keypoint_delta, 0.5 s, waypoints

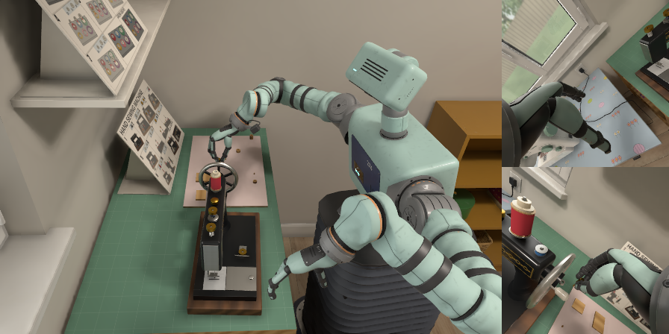R -75 724 1028, -4 98 -21, -100 -6 -6, 2, tips 12 32 104, 20 47 105, 5 47 105. L 108 623 474, 0 100 0, 98 0 18, 81, tips 13 10 103, 18 -89 104, 3 -90 105. Base. Camera 966, 2 59 81, 100 -3 0

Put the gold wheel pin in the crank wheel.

R502506478497500499506500499t500501499i500500500m501499499 L500500500499500500499500500 B500500500
